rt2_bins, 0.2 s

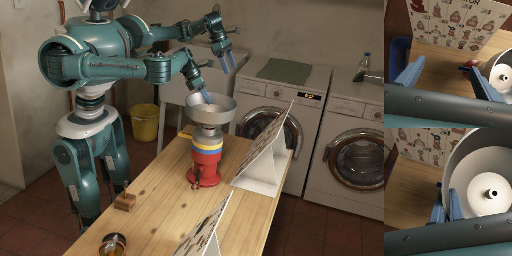R 430 180 314, 54 16 -83, 46 -88 12, 7. L 469 315 422, 46 -1 -89, -3 -100 0, 80. Base. Camera 840 -1184 914, -29 84 -46, 93 36 7

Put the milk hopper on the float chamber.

0 128 128 116 128 128 128 255 128 128 128 128 128 128 69 128 128 128
